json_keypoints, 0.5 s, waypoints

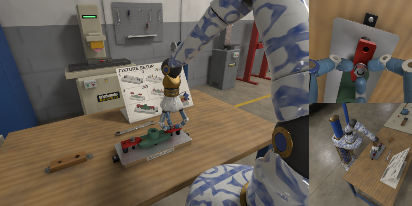R 488 -6 68, -1 0 -100, -97 25 1, 27, tips 0 -21 132, 19 10 133, -18 11 133. Base. Camera -12 304 449, 82 -39 -41, -44 -90 -4
{"arm": {"points": [489.3, -6.2, 188.1, 511.1, -11.4, 67.9, 465.8, 0.1, 68.2], "thumb": [0.0, -21.3, 132.4], "index": [18.9, 10.2, 132.8], "middle": [-18.3, 10.9, 132.9]}, "base": [0.0, 0.0, 0.000]}

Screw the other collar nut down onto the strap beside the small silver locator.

{"arm": {"points": [489.4, -6.1, 188.9, 505.9, -9.9, 68.7, 471.2, -1.0, 69.1], "thumb": [0.0, -16.3, 132.4], "index": [13.9, 8.2, 132.8], "middle": [-13.3, 7.9, 132.9]}, "base": [-0.3, 0.2, 0.000]}
